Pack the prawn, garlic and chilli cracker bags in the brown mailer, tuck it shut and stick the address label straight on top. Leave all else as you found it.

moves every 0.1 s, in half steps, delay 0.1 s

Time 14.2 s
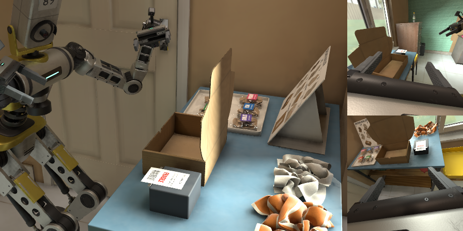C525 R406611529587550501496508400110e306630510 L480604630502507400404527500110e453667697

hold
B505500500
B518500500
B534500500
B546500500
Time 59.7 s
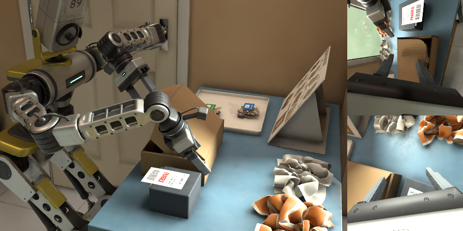C525 R526649499556582515517506402100e426624496 L484625541558571460441571540056e480596629

R527510496486504498500
hold
hold
hold
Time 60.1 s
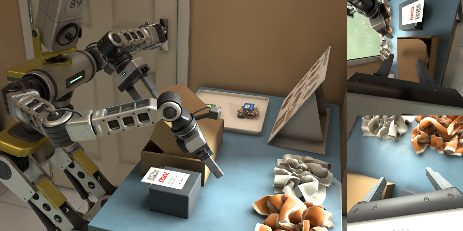C525 R529650498557582509515500401100e428624498 L484625541558571460441571540056e480596629

hold
R516522516500496500500 L501504490500494500500
R529540528500492500500 L504510482500490500500
R526546531500492500500 L503516484500492500500
R512532521500494500500 L502522494
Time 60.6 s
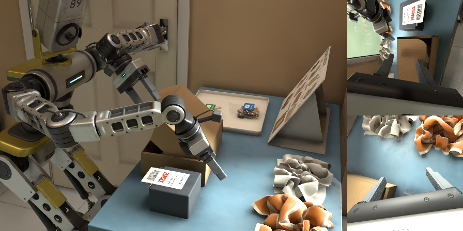C525 R533656502557582511519500402100e431627501 L484626539560571463440571537056e479597625

R503518511 L498530499
L500540500500500500500
L503544499
L507544498
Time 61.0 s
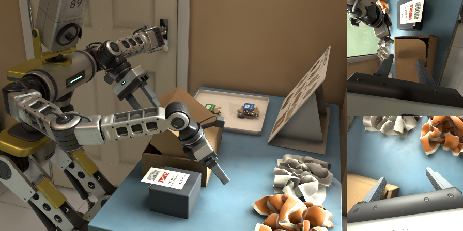C525 R533659504556582512521500402100e432628501 L484633539560571464439570537056e480600625

L514538496
L520530496
R497504501 L527522494
L530514491
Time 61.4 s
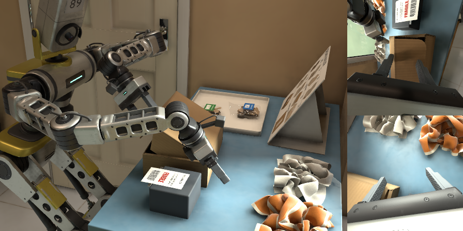C525 R534658504557581511520500402100e432628501 L486640538560571463439571537057e482603625

L528508492
L523506493
L521506494
L516510495500500500500
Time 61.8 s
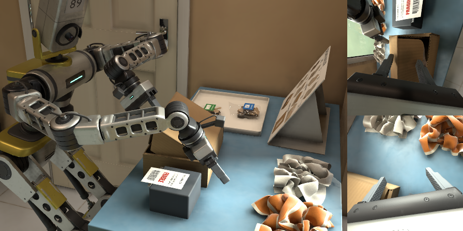C525 R533658504557581512520500402099e431628501 L491641537560571464439570537057e482604625

L510520495507500511500
L505530497514500521500
L501536498516500528500
L500538500519500531497
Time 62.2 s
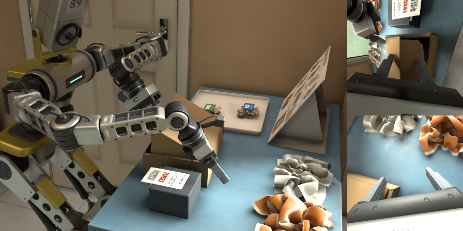C525 R533658504557581512520500402100e431628501 L492645537552579468432561541057e482607623

L500534500520500529509
L500526500519500527508
L500516500513502519500
hold
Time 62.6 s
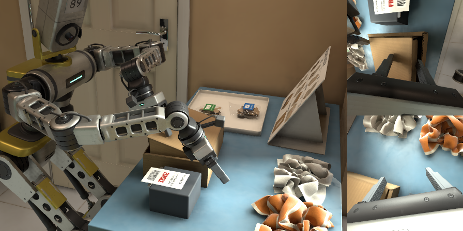C525 R533658504557581512520500402100e431628501 L491651537535591479421541547057e481610619

L504506499502500501490
L504506499502500501514
L502504501502500501507
hold
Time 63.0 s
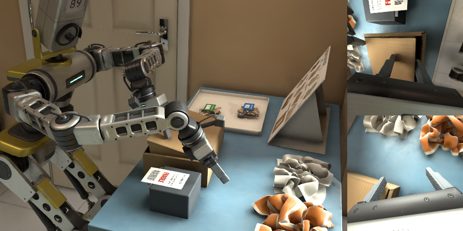C525 R533658504557581512520500402100e431628501 L491652537533592479421539547067e481611619

hold
hold
hold
hold
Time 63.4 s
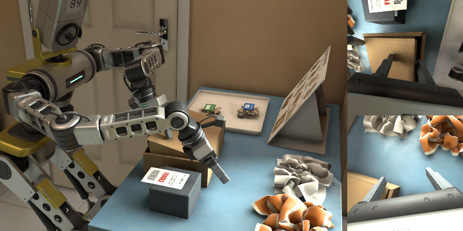C525 R533658504557581512520500402100e431628501 L491652537533592480421539547058e481611619

hold
L494500500504500506511
L483498501508500513522
L475500500510502516500
L478504503508502513505
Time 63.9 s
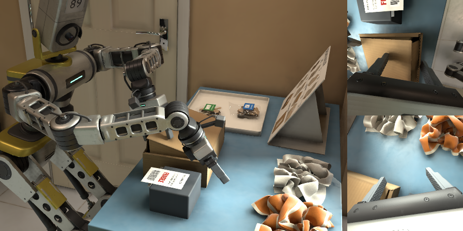C525 R533659504556582512520500402100e431628501 L488652537527595484418531549080e479611617

L480512502
L487520502503500503500
L491530501
L496536501
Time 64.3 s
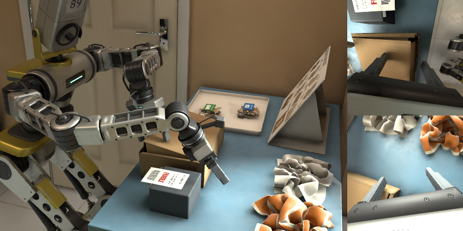C525 R533659504556582512521500402100e431628501 L485655537523596486418527550085e479613616

L503532499
L512526495
L523518493
L532512491
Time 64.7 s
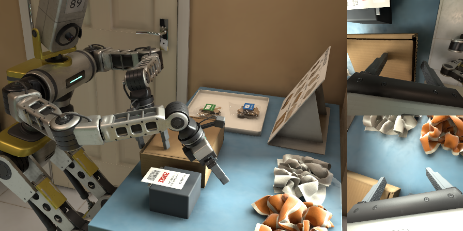C525 R533659504556582512521500402100e431628501 L487660536523596486418527550084e479615616

L530508493
L523508495
hold
hold
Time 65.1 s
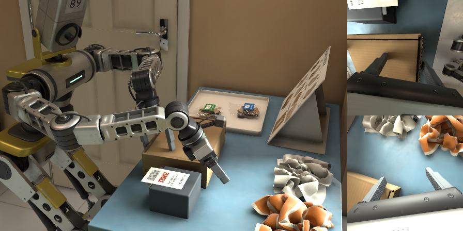C525 R533659504557581511520500402099e432628501 L490660535523596486418527550085e479616615

L511508499
hold
hold
R509504499 L499502502
R513496494 L491488508498498499500
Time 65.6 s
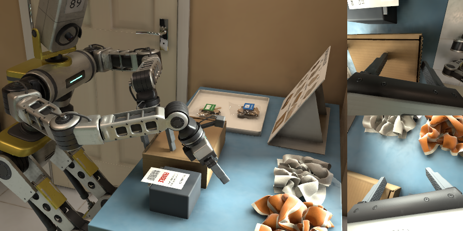C525 R534659504557581511520500402100e432627502 L491660535523596486418527550085e479616615

R487462481 L488448524492494504500
R449424469498498499460 L496408539487490508460
R419418464490494499460 L511400552479484512460
R407434470480486498460 L528418557474478517460
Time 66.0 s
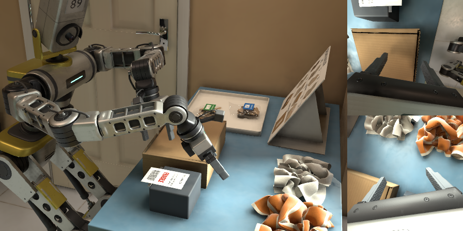C525 R528648499557582511521498402076e425623496 L489647541521596480414527544070e484609625

R409456483468478496479 L548448561469474519466
R415474496458472495500 L560476561465472523500
R421488504455470496500 L569496560465472523500
R424492507455470496500 L569502560465472523500
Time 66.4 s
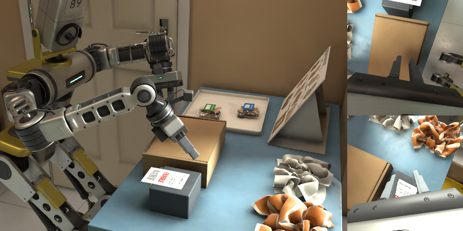C525 R509640496559581500536473411040e408621487 L500638554513591461404522520021e492614646

R426494508453468495500 L568504557464472522500
R427494510453468495500 L572504559464472522500
R427500510455470496500 L572502559466472521500
R430508509455470496500e424504488 L566500555469474519500
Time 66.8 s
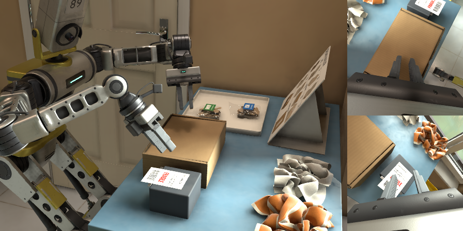C525 R493638497564576486552444435040e392622482 L515639567509579440400508495021e494625667

R434526510455470496500e425510493 L541500536479484512500
R441546515455470496500e423516496 L515502513492494504500
R454578513463476497500
R468592509473482498500
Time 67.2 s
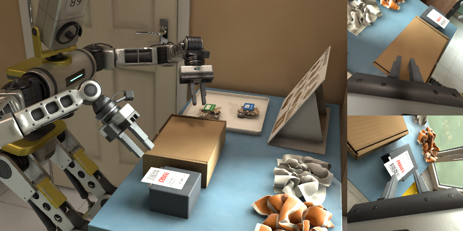C525 R480645500571567477560426469040e376625481 L522639573510572431401500485021e494628673

R483564507485488500500
R494524504
hold
hold
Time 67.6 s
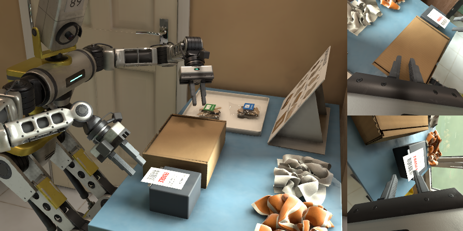C525 R477656501573564476561423480040e372627481 L522639573510572432401500485021e494628673

hold
hold
R501498498
hold
hold
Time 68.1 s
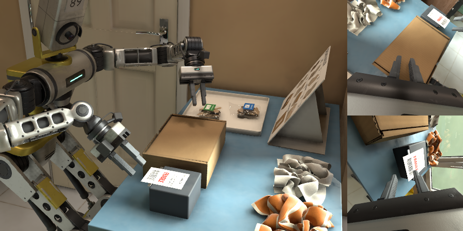C525 R477656501573564476561423480040e373627481 L522639573510572432401500485021e494628673

hold
R528506492500502500500
R555512486500504500500
R552512487
R533504489
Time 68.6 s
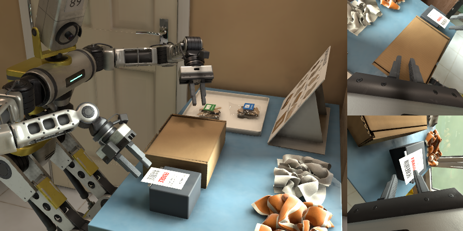C525 R484658499572564475561423479040e381628481 L522639573510572432401500485021e494628673

R514500494
R504498499500500500460
R497492501
R500482500
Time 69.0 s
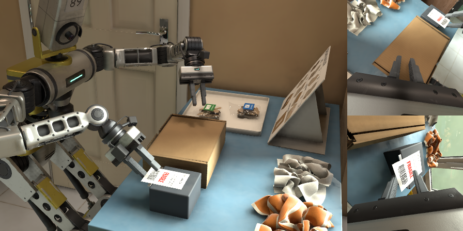C525 R486658498572565475561424479009e382628481 L521639573510572432401500485021e494628673

R500498500
hold
hold
hold
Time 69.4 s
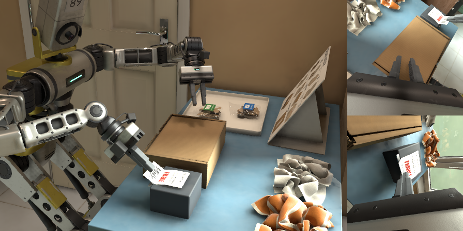C525 R486655498573564474560423479000e382628481 L522639573510572432401500485021e494628673

R497480501
R497454501e504480501 Le502500501
R500420500
R502402501
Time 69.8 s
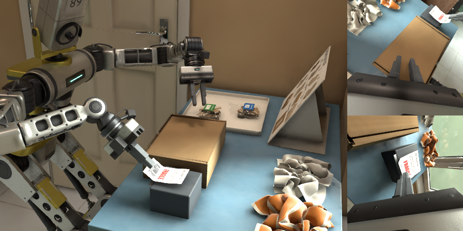C525 R486649498572564474561423479000e383625481 L522639573510572432401500485021e494628673

R504394506
R508404520
R525446559500498500500
R543488596502498501500e583476516
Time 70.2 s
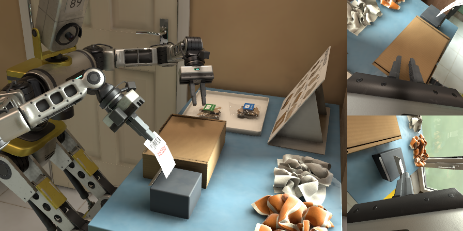C525 R487628501572564475561423479000e392619482 L522639573510572432401500485021e494628673

R554514614501498503500e600474528 L502500501
R553516618499496502500
R553518618499496502500
R553518618501496503500
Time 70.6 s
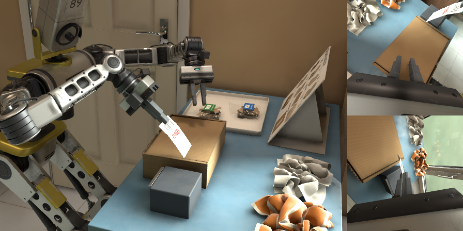C525 R498630526572566477562424480000e413614490 L522639573510572432401500485021e494628673

R553518618
R547518608502498501500
R531512569500498500500
R511504525500498500500
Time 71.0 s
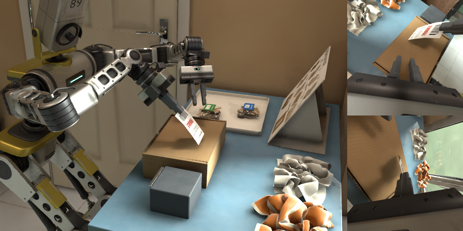C525 R508634549571567478564426481000e431612503 L522639573510572432401500485021e494628673

hold
R499498497
hold
hold
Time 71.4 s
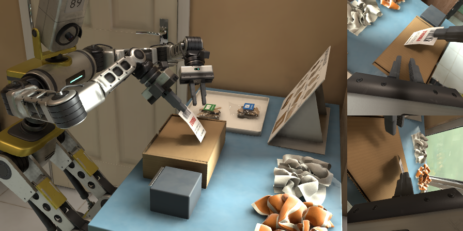C525 R509634550571567479564426481000e431612503 L522639573510572432401500485021e494628673

R500510500
R500518500
R500522500
R498520499
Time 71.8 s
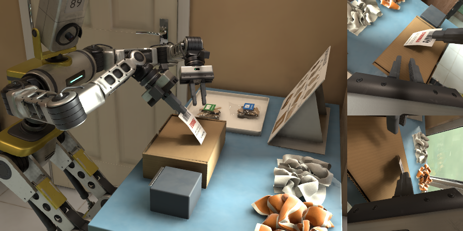C525 R509637550571567479564426481000e431614502 L522639573510572432401500485021e494628673

R493524502
R486526504 L500502494
R481530507 L503510465497510501500
R480532504 L504520434496518501500
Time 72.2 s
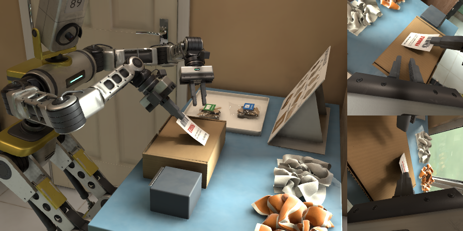C525 R506642551571567479564425481000e430616501 L522639571508572431401500487021e494628670

R482538505 L498532422496514499500
R484540505 L490536427
R486536506 L483542434
R489530503 L484546438500500500500
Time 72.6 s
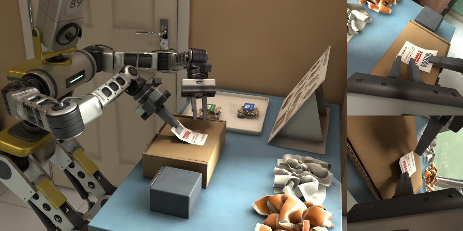C525 R503650552571567479564425481000e430620500 L521647555504571430400500494021e495631658

R493522502 L486546451
R497512501 L490542465
L495536482
R500508500 L498528493
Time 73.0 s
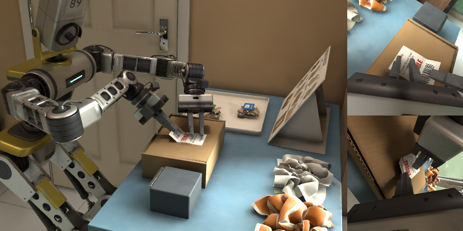C525 R502653552572566478563425481000e429622500 L519655547504571429400500494020e494635652

L499524497
R500506500501500503514 L501526498
R502504501501500503509
R500508500
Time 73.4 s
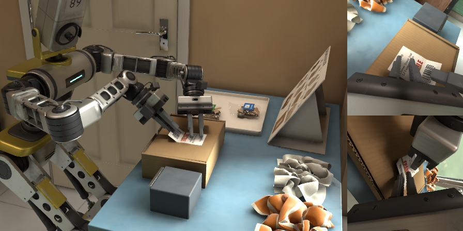C525 R502652552573565478563424482011e430622500 L518655547505570428400501494020e494635652

hold
R500504500
R482500505e495488496
R458492507 L501522498
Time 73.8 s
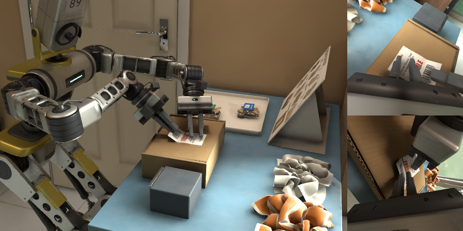C525 R501652552572566478563425481007e429621500 L518655547504569428400501494019e494635652

R432472503 L502508501
R418452488501498503540 L499494508
R416434467501498503540 L463490518
R425434447501500503540 L421490523
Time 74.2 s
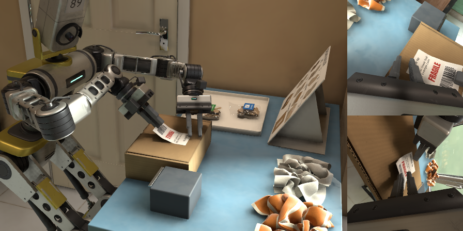C525 R486644549572566479564425481041e420616494 L514654548504571430400500494021e494634654

R440434431499502502529 L432504522
R452434420 L465518512
R460434416 L488524505
R462438421 L496524501
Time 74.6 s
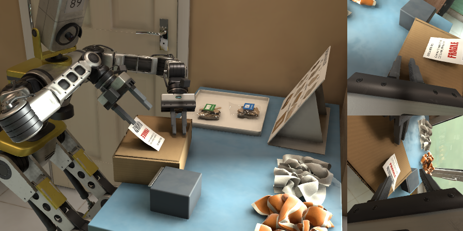C525 R475630533572567479564425481070e401614485 L505655551505570429400500494020e494635659

R476462450 L499526502
hold
R503500499 L503526503
hold
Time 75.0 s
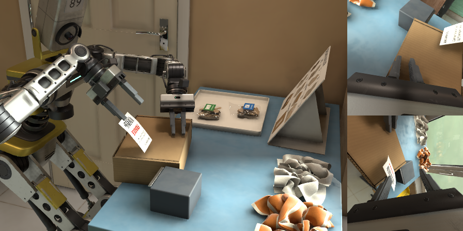C525 R472625527571567479564425481070e394614483 L504655551505569428400501494021e494636659

hold
hold
R504502499
R505504497
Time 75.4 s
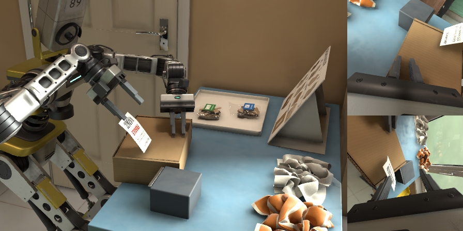C525 R472625527571567479564425481070e394614484 L504655551505569428400501494021e494636659

hold
hold
hold
L502486513506500502540
L505446531506500502540
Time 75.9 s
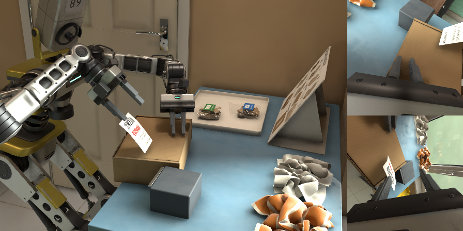C525 R472625527571567479564425481070e394614484 L504655551505569428400501494022e494635660

L508414555502500501535
L506416580
L509422591
L508428587
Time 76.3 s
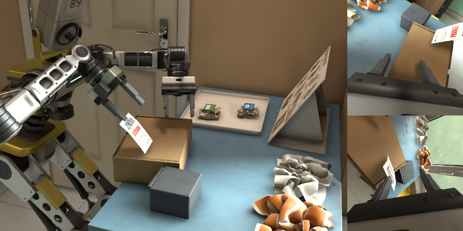C525 R472625527571567479564426481070e394614484 L506639564504571429400500494070e494628670

R500500500 L503454556
hold
L499500502
hold
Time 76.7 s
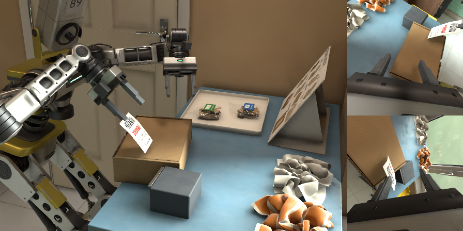C525 R472625527571567479564426481070e394614484 L506631574504571430400500494070e493626675

L497502495500498500494
L479518468500494500500
L454538439500492500500
L444548425501490498500
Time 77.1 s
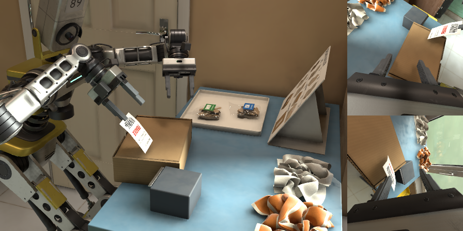C525 R472625527571567479564426481070e394614484 L503634569506571430400500491064e494626671

L444548425499488497500
L444548425499488497500
L449554431499490497500
L466562455500492500500
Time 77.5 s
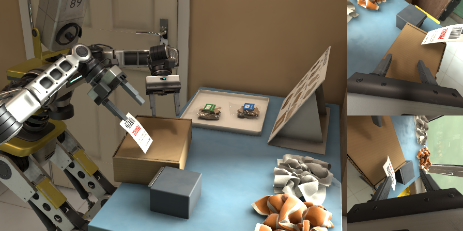C525 R472625527571567479564426481070e394614484 L491644553513571430401502483064e495628657

L483564480500496500500
L496548494
L498530499
L500514500
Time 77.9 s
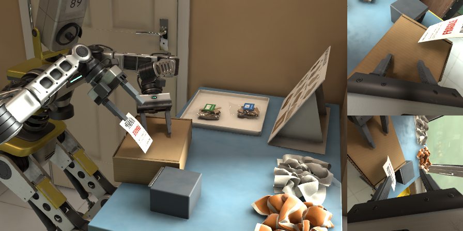C525 R472625527571567479564426481070e394614484 L488655549515570430402502481064e495633656

L502514501
L510514503
L520514504503504503500
L536514505504506501500
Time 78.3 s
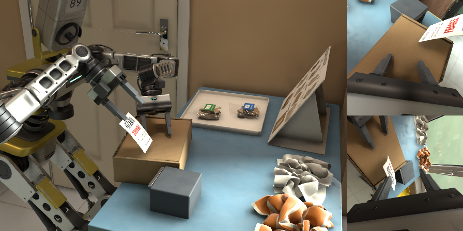C525 R472625527571567479564425481070e394614484 L488655549515569430402502481064e495634656

L550514508504506501500
L560514511503506503500
L564514510501508503500
L566514511502508501500
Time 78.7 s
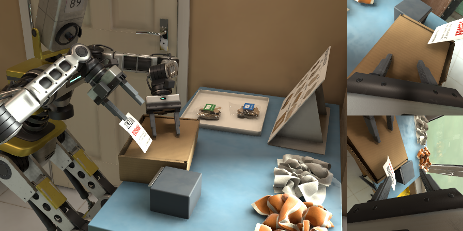C525 R472625527571567479564425481070e394614484 L498655550511569429401502487064e495635659

L564514510504508501500
L556514509503508503500
L550514508504506501500
L536516505504504501500
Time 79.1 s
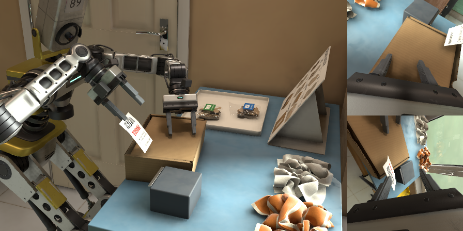C525 R472625527571567479564425481070e394614484 L510655552507569428400503493064e494635660

L524516504
hold
L505514504
L501498503
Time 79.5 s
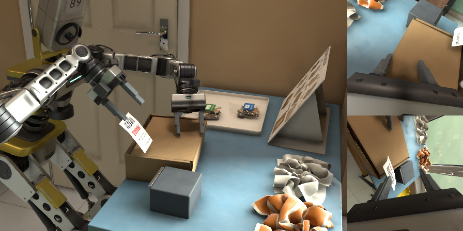C525 R472625527571567479564425481070e394614484 L514655552506569428400503495064e494635659

L503480503504500501460
L507452511501500503460
L513434525499500502460
L526444550502500501486
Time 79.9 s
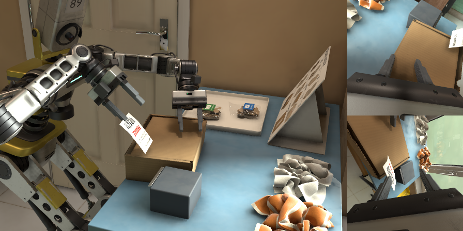C525 R472625527571567479564426481070e394614484 L515649554505570429400501495025e495631660

L536462570501502503500
L541470580
L539474575501500503500
L523482547
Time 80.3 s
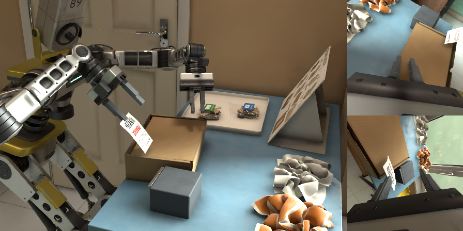C525 R472625527571567479564426481070e394614484 L522640569504571429400500495020e494629670

hold
L500500500
hold
R506500506500500500460
